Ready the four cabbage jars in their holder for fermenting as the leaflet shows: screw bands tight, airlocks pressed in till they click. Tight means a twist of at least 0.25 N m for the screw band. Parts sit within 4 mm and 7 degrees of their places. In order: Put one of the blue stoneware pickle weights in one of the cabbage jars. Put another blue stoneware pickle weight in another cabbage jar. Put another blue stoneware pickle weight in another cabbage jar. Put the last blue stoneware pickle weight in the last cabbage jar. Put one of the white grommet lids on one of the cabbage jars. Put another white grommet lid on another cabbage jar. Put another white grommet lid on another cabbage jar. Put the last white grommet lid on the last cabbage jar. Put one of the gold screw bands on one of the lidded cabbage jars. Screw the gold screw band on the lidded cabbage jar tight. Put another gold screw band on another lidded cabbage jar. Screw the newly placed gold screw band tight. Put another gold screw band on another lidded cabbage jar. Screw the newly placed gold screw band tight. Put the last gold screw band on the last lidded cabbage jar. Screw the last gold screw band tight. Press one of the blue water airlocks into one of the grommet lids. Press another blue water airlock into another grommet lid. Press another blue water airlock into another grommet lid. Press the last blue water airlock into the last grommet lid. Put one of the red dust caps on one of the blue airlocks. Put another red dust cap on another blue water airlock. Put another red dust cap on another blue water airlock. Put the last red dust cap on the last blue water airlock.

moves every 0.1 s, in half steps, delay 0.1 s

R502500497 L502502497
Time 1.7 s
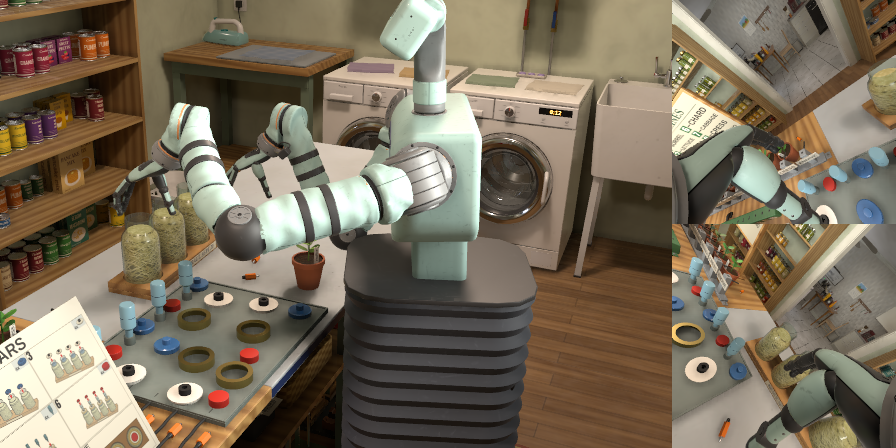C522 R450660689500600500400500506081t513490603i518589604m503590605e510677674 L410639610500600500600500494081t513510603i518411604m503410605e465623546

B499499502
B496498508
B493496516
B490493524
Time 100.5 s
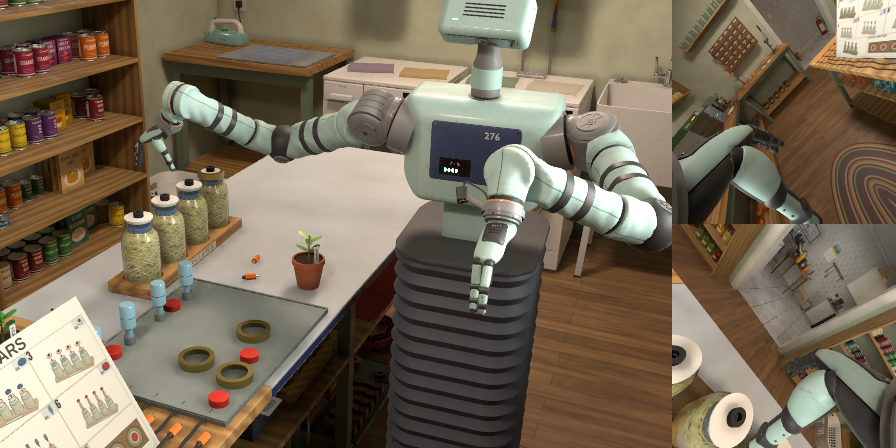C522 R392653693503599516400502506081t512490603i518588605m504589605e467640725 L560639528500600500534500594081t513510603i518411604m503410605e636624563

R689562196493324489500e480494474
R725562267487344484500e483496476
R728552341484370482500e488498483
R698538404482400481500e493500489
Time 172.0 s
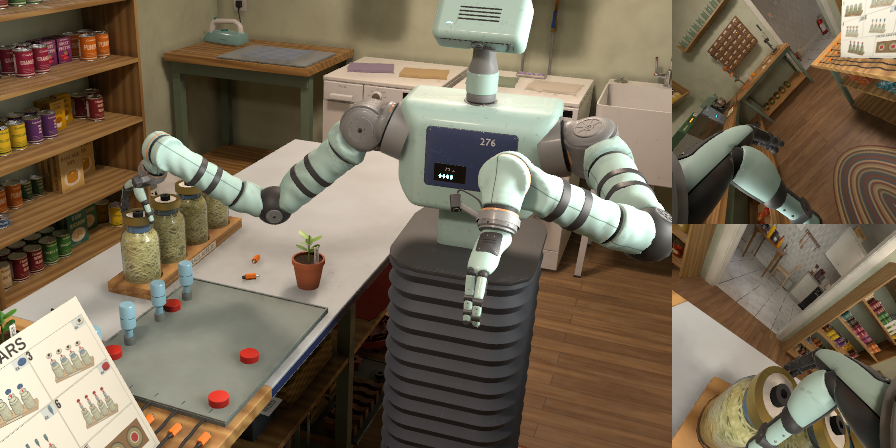C522 R385673684500600501408500538081t512489603i518589604m503589605e469665694 L556639519500600500534500594081t513510603i518411604m503410605e633624554

R503500502498400499500
R502500501497398498500
R500498500496398499500
R502498501497400500500e484468520
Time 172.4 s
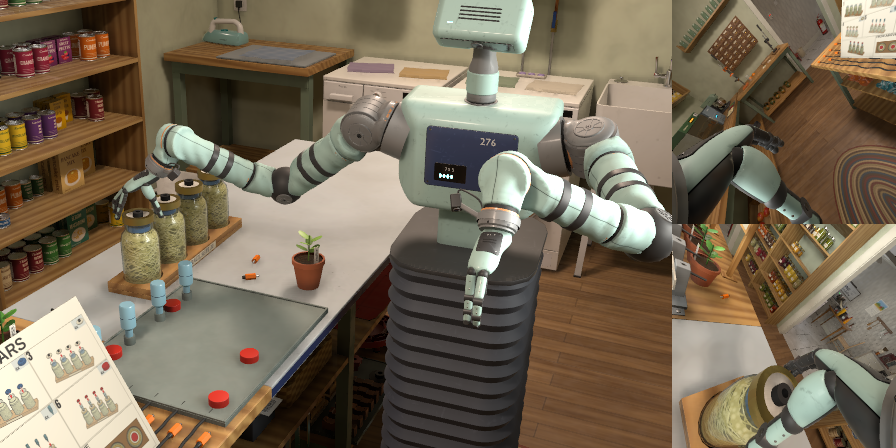C522 R386673684500600502407501462081t512489603i518589604m503589605e471658710 L556639519500600500534500594081t513510603i518411604m503410605e633624554

R500498503497400500500
R499500502496400499500
R499500502498398499500e441440474
R500500500500402500500t500503501i500497501m500497500
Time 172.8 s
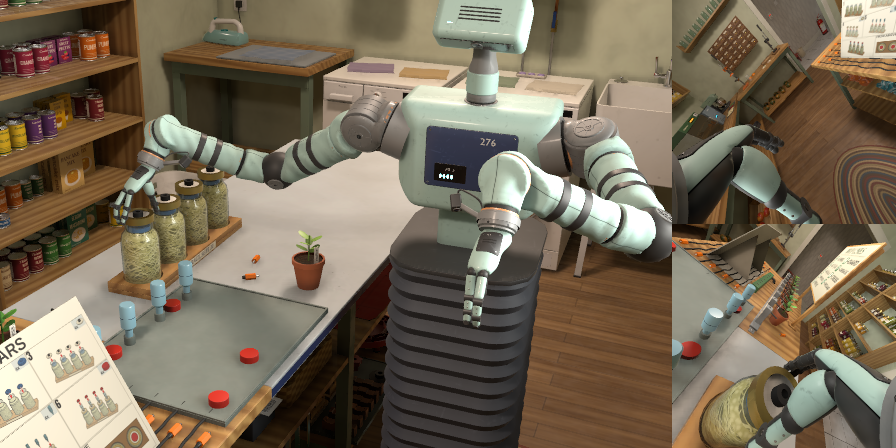C522 R386673685500600500451501413081t512489603i518589604m503589605e462648708 L556639519500600500534500594081t513510603i518411604m503410605e633624554

R500502497500418500500t500508501i500492501m500492500
R501504498500440500500t500512501i500488501m500488500
R503502500500468500500t500507501i500495500m500494500
Rt500505500i500497500m500495500
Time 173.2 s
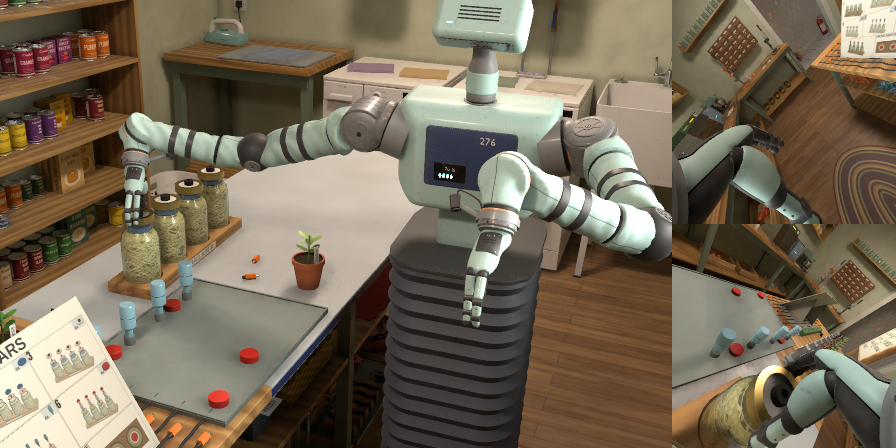C522 R386673684500600499504499400070t513497604i518580606m503581605e453636701 L556639519500600500534500594081t513510603i518411604m503410605e633624554

Rt500504501m500499500
Rt500510501i500493501m500497500
Rt500517501i499489501m500495500
Rt500517501i499489501m500494500
Rt500517501i499488501m501493500
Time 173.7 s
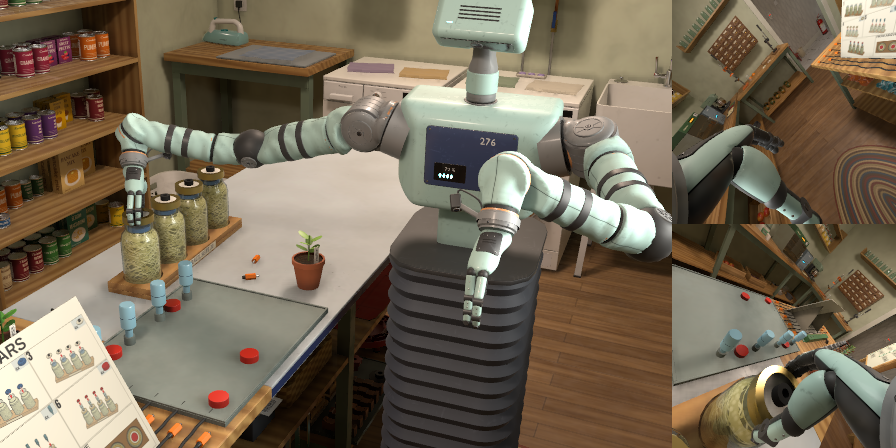C522 R386673685500600500506500400067t512500605i518579606m503580605e453636700 L556639519500600500534500594081t513510603i518411604m503410605e633624554

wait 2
R504500498502520501500
R504500498502542501500
R504502498500570500500e550564537
R502502497500592500500t503517501m500494500
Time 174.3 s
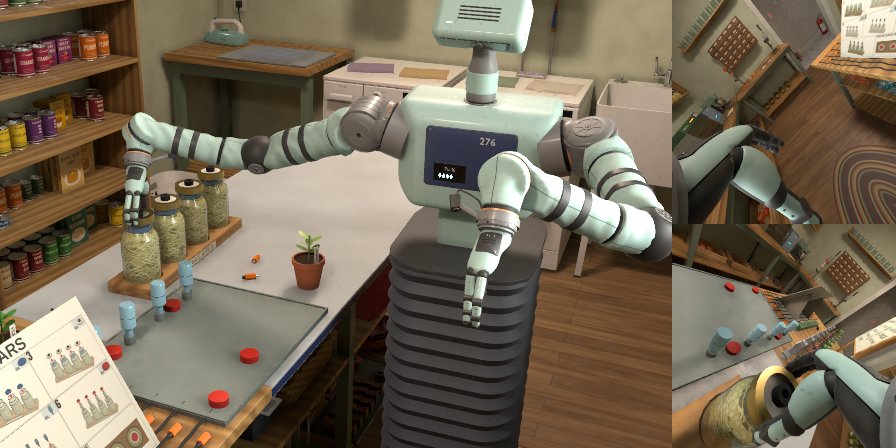C522 R386674684500600500475500403067t511499605i518579606m504579605e459645706 L556639519500600500534500594081t513510603i518411604m503410605e633624554

R502502497500602500500
R502502497499604502500e554552519
R504502498499604502500
R502502497500604500500e526534493
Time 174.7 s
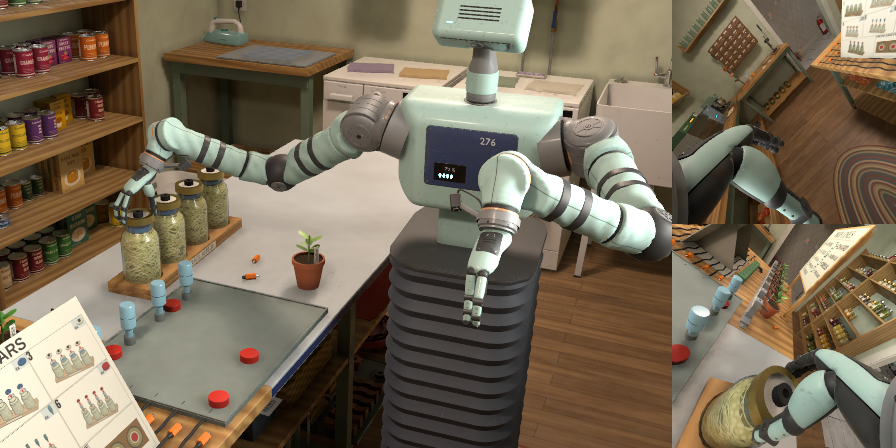C522 R386674684500600500414500449067t512500605i518580606m503580605e471656712 L556639519500600500534500594081t513510603i518411604m503410605e633624554

R501502498500604500500
R501502498500604500500e493528457
R501502498502606501500
R501502498503606500500
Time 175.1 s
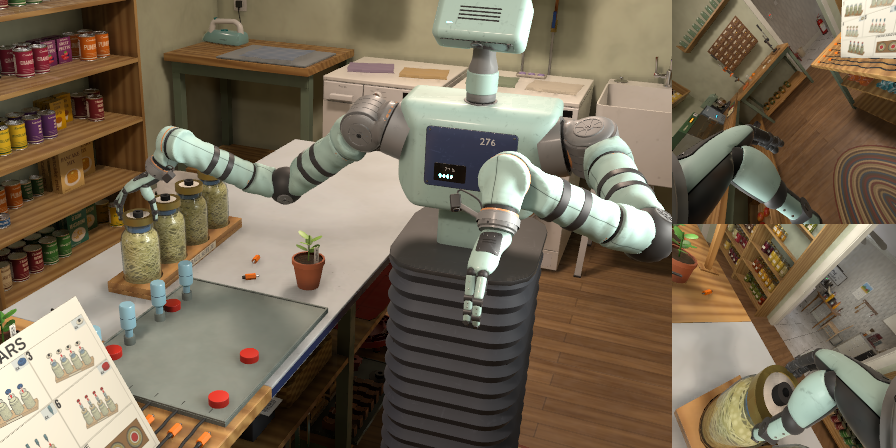C522 R385674684500600499406500535067t514500605i518580606m503580605e471662703 L556639519500600500534500594081t513510603i518411604m503410605e633624554

R501502498501606498500
R501502498501606498500
R501502498503604500500t499516500m500493500
R501500498503604500500
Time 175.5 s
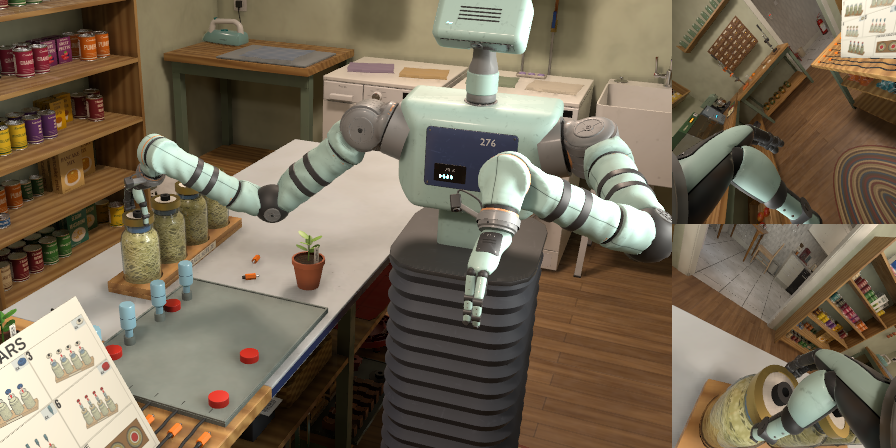C522 R385674684500600499451501587067t514500605i518579606m503579605e463663678 L556639519500600500534500594081t513510603i518411604m503410605e632624554

R501500498501606498500
R503500500502602497500
R503500500502584497500
R503500500501560498500t500513501i500491501m500496500
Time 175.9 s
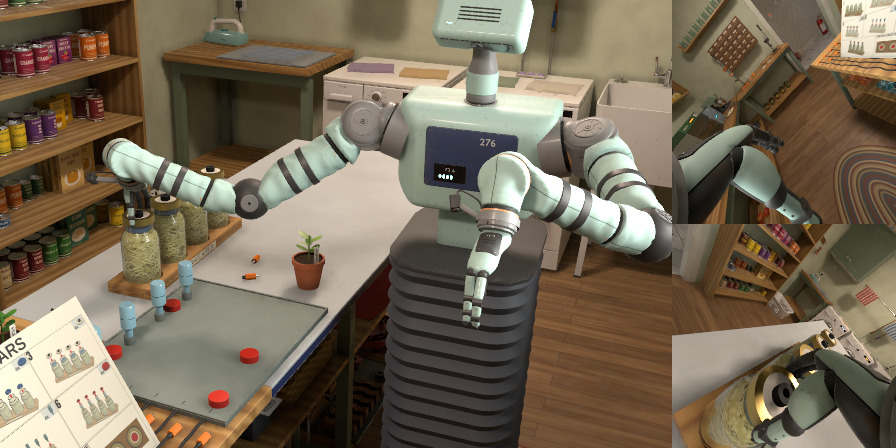C522 R385674685500600500522500598067t513499605i518579606m503579605e453648659 L556639519500600500534500594081t513510603i518411604m503410605e632624554

R504500498t500504500i500497500m500499500e483460479
R504498498500500500500t500499500i500501500m500501500e501494486
R504496498500474500500t500499500i500502500m500501500e515528494
R504494498500450500500t500498500i500502500m500502500
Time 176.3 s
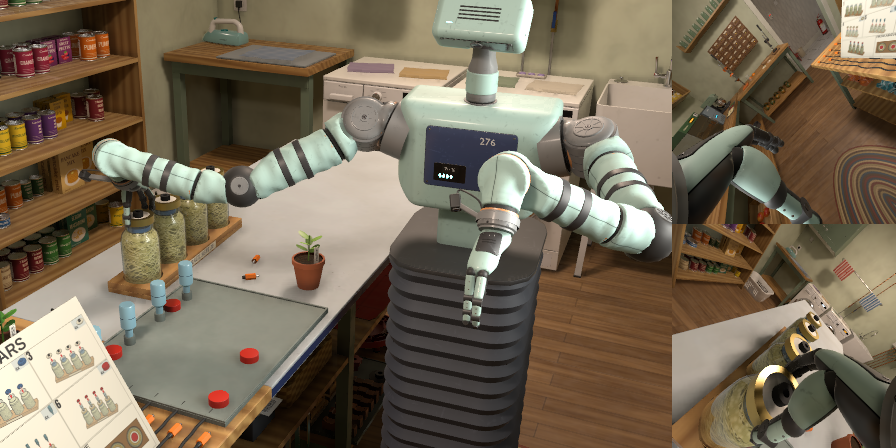C522 R385674684501600500526500597070t513497604i518581606m503580605e452646656 L556639519500600500534500594081t513510603i518411604m503410605e633624554

R502494497500426500500t500498500i500502500m500503500
R501500498500408500500t500495500i500504500m500507500
R501502498500400500500t500493499i500506499m500508500e548572581
R503502500500398500500i500505499
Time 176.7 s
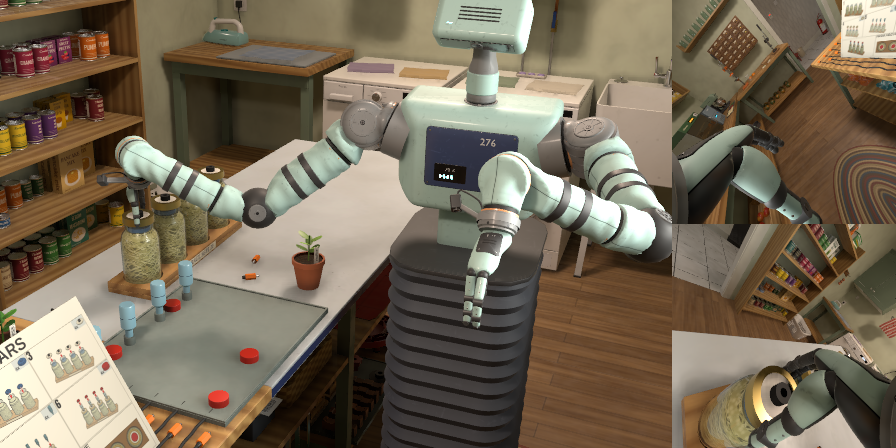C522 R385673684500600501462500592081t513493604i518586605m503587606e462662667 L556639519500600500534500594081t513510603i518411604m503410605e632624554

R503502500500398500500
R503500500498398499500e535518604
R504500501498398499500
R503500502497398500500i500501500e527488608
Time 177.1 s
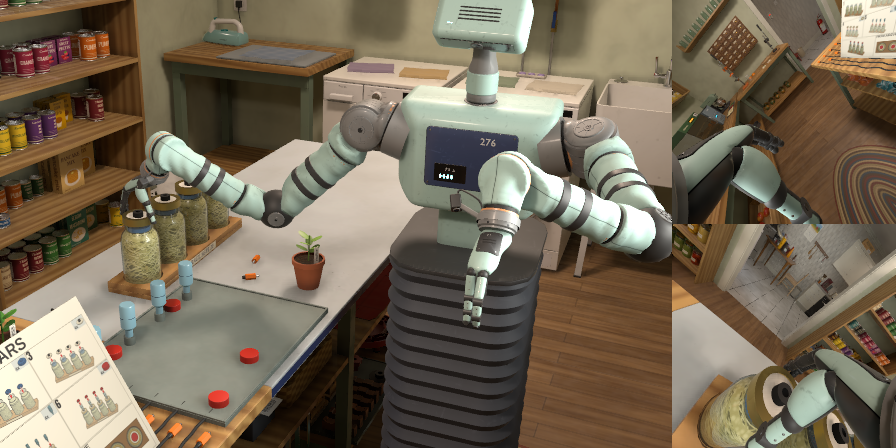C522 R386673684500600502408500539081t513490603i518588604m503589605e469667689 L556639519500600500534500594081t513510603i518411604m503410605e633624554

R502500501496398499500
R502500501497398498500
R502500501497398500500
R502498501497400500500
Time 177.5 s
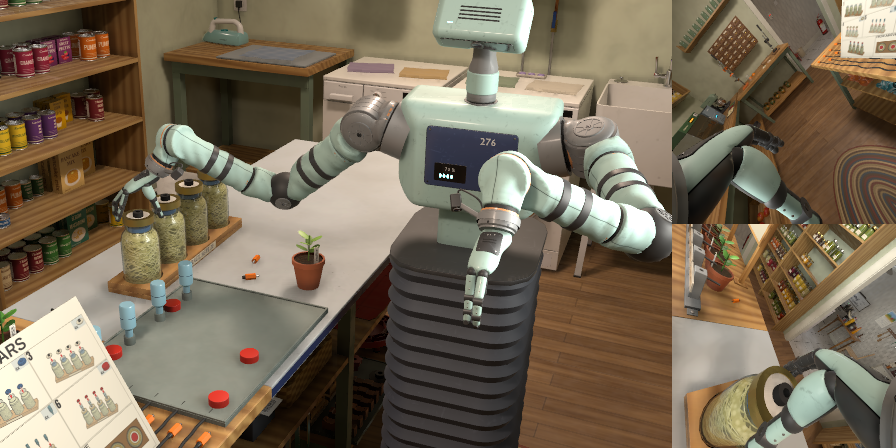C522 R386674684500600502407501462081t513490603i518588605m503589605e471661705 L556639519500600500534500594081t513510603i518411604m503410605e633624554

R499498502496400499500e466456511
R499500502497400498500
R500500500498400499500
R500500500500402500500t500502501i500497501m500497500e438426472
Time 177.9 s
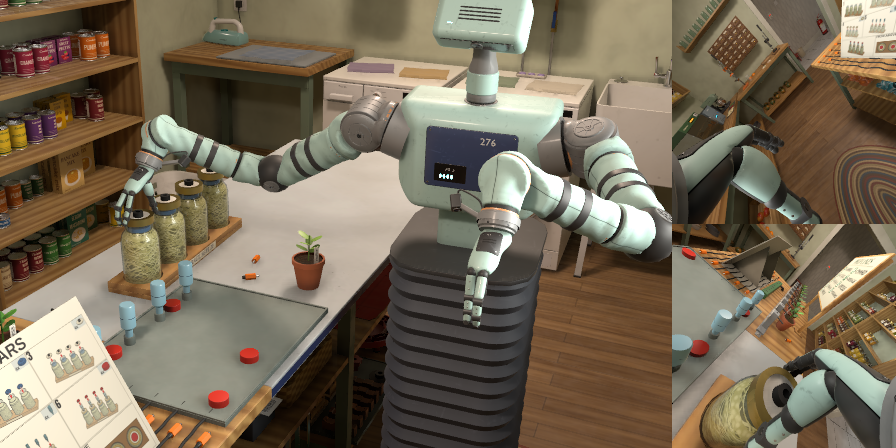C522 R386674684500600501460501408081t513490603i518588605m503589605e462650706 L556639519500600500534500594081t513510603i518411604m503410605e633624554

R500500500499418502500t500508501i500491501m500492500
R501504498500440500500t500511501i500489501m500489500
R503504500500468500500t500506501i500497500m500501500
Rt500506502i500501500m500503500
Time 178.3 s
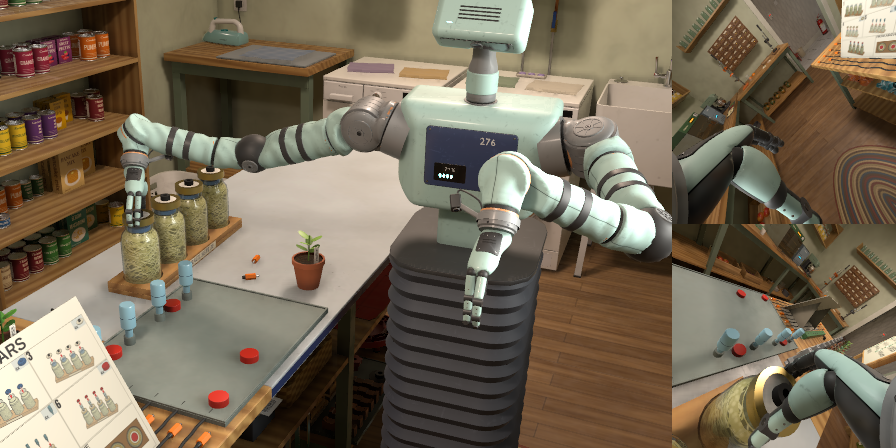C522 R386674685500600499506499400074t513494603i518580606m503581606e453637699 L556639519500600500534500594081t513510603i518411604m503410605e633624554

Rt500506503i500502500
Rt500507502i500498501m501499500
Rt500505501i500495501m501497500
Rt500506501i500494501
R502502497502510501500t499507501m500497500
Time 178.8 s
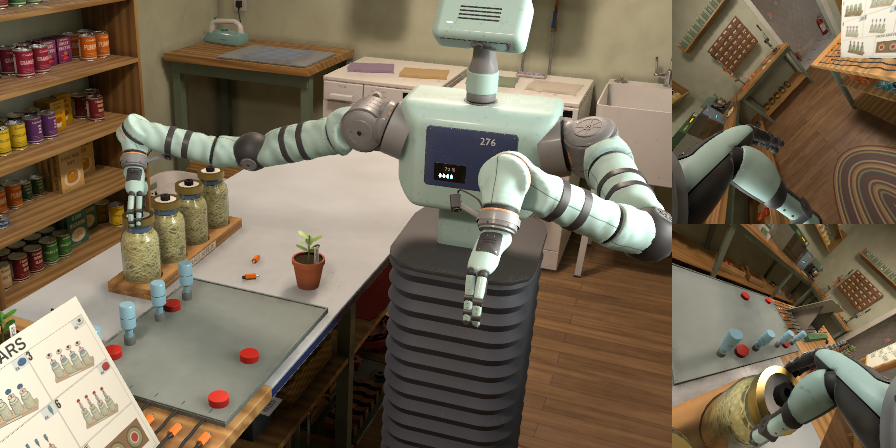C522 R386674685500600499506499400072t513498606i518581606m504583606e453637699 L556639519500600500534500594081t513510603i518411604m503410605e633624554

R502502497502528501500t499509501i499494501
R501502498500552500500t500511501m500497500
R501502498500578500500t501512501i499493501e550566530
R502502497500592500500t501512501i499491501m500497500
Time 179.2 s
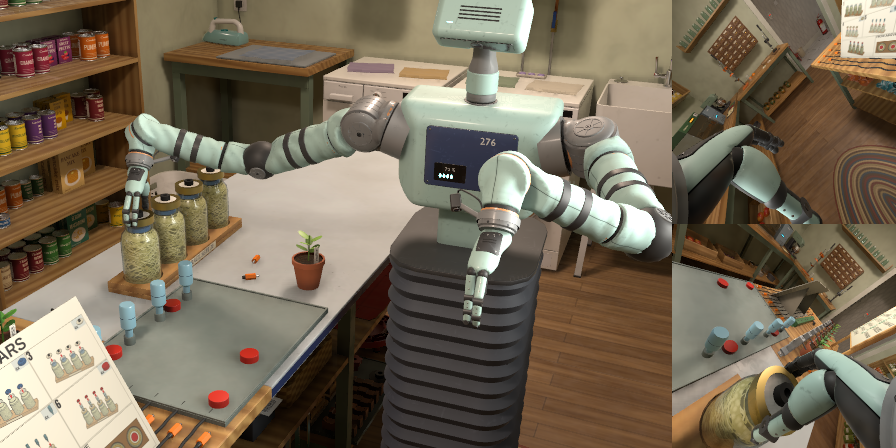C522 R386674685500600501468500405069t513500606i518581606m504582605e461648705 L556639519500600500534500594081t513510603i518411604m503410605e633624554

R502502497500596500500t500513501i499490501m500496500
R500502497500596500500t500514500i499489500e546552506
R500502497499596502500t501515500i499488501m500495500
R501502498499596502500t500516500i499487501m500494500e524536483
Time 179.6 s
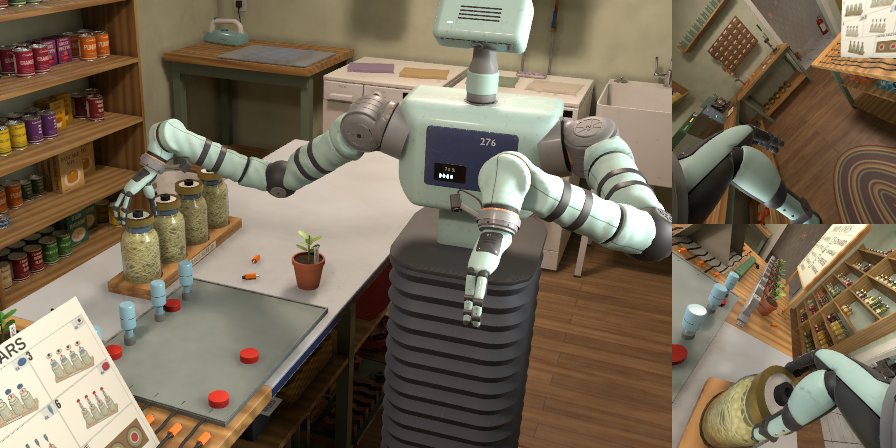C522 R386674684500600500413500451067t513501605i518580606m504581605e471660707 L557639519500600500534500594081t513510603i518411604m503410605e633624554

R501502498500596500500t501519500i499486501m500493500
R501504498500600500500
R500508500500608500500t500521499i499484500m500492500
R500512500500612500500
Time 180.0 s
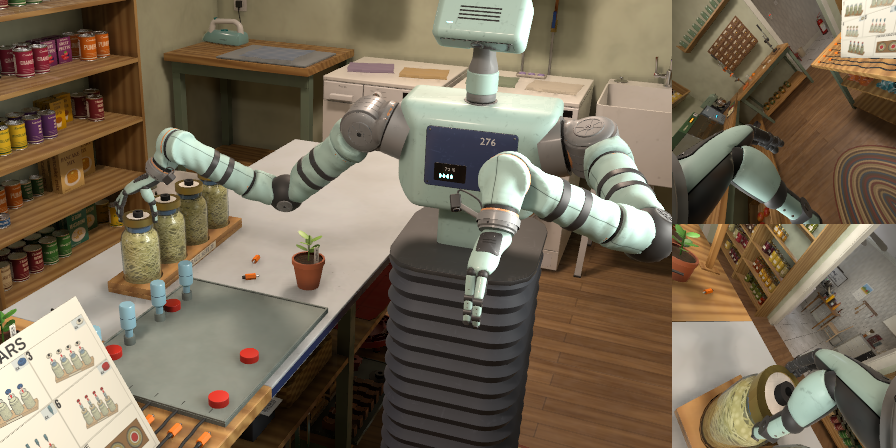C522 R386675684500600500403500526066t514501605i519580606m504581605e471665697 L556639519500600500534500594081t513510603i518411604m503410605e633624554

R500518500501614498500t500523499i498483500m500492500
R500518500502602497500t500525499i498482501m500492500
R503516500502578497500
R503516500501560498500t500527499i498481501m500491500
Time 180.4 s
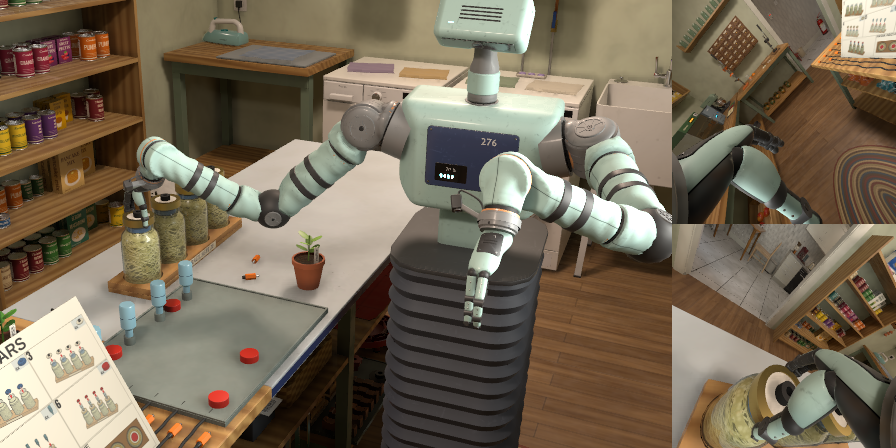C522 R385675684499600500447500585066t514501605i519580606m504580605e464665675 L557639519500600500534500594081t513510603i518411604m503410605e632624554

R502516501501554498500t500528498i498480500
R503514500500554497500t500529498i498479500
R503516500500554497500t500531498m501490500
R503516500500546497500
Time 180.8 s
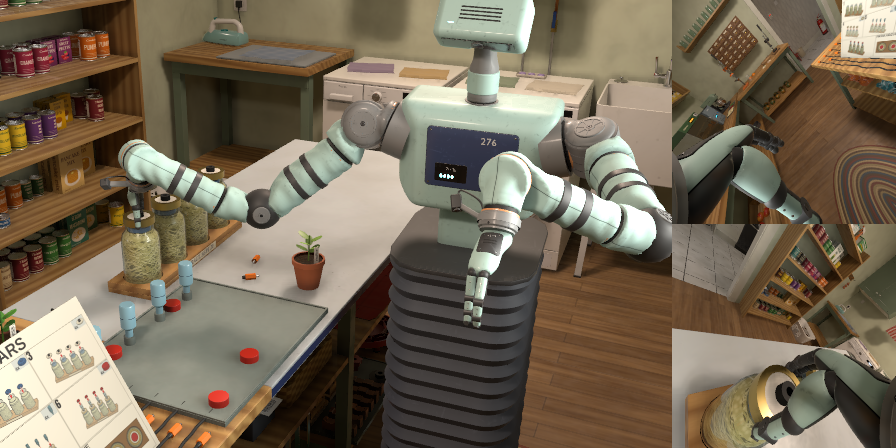C522 R385675684499600500486500599066t514501605i518579606m503580605e459658663 L557639519500600500534500594081t513510603i518411604m503410605e632624554

R504514498500530497500t500533497i499478500
R501514498500520497500t501534496i498477499
R501514498500518497500t501535496i498476499m500489500
R504514498500518497500t503536495i497475499m500488499
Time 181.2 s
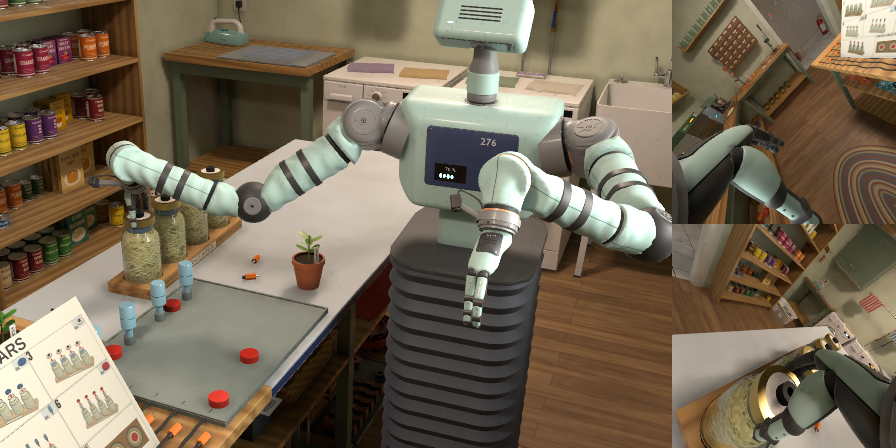C522 R385675684499600501505499600065t511501605i519579606m504580605e456653659 L557639519500600500534500594081t513510603i518411604m503410605e632624554

R504514498498518499500t504537495
R503514500498526499500t505538495i497474499m500487500
R503514500498542499500t507539494i497473498m499486499
R504514498498540499500t509540494
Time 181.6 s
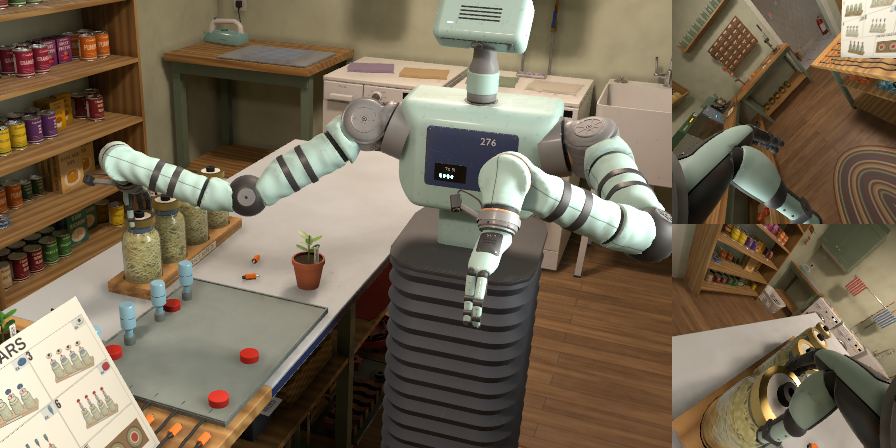C522 R385675685499600501527499596065t506502604i520578606m505581605e452646656 L557639519500600500534500594081t513510603i518411604m503410605e632624554

R501502498500486500500t513540494
hold
hold
hold
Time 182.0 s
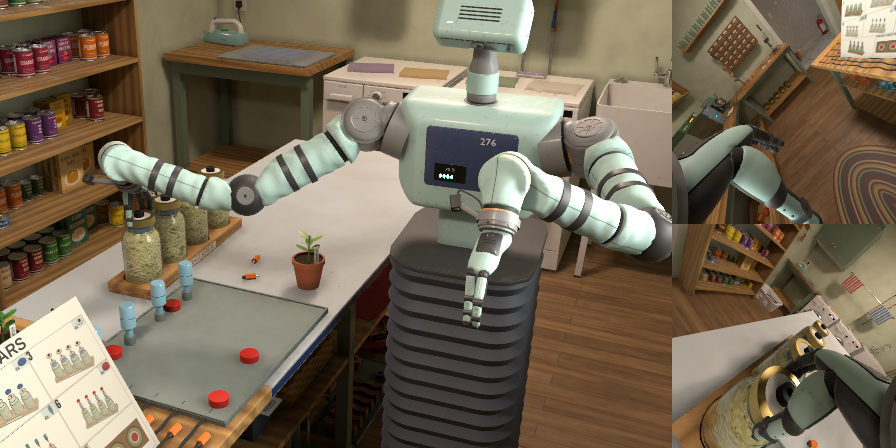C522 R385675685499600501521499598065t514501605i517578606m502579605e454649656 L556639519500600500534500594081t513510603i518411604m503410605e632624554

R500504500
R500504500498504499500
R497506500498512499500
R497508500500520500500
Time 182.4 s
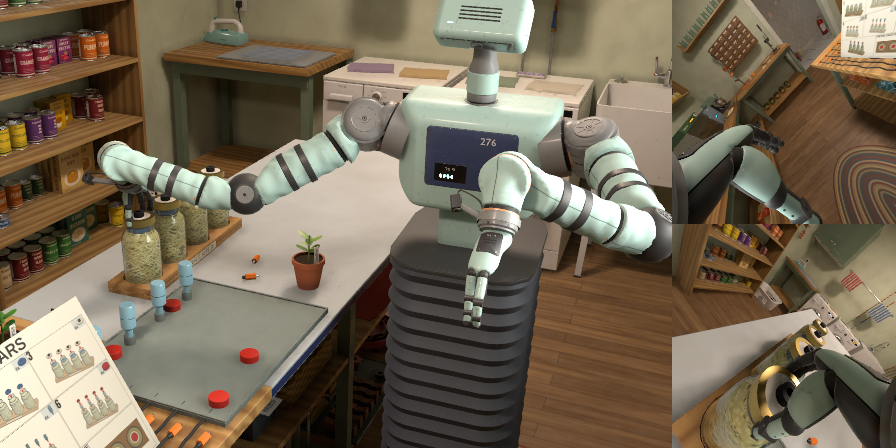C522 R385675684499600501525499597065t514501605i517578606m502579605e453646656 L557639519500600500534500594081t513510603i518411604m503410605e632624554

R497510500500524500500
R497512500498524499500
R498514503498524499500
R498516503498522499500
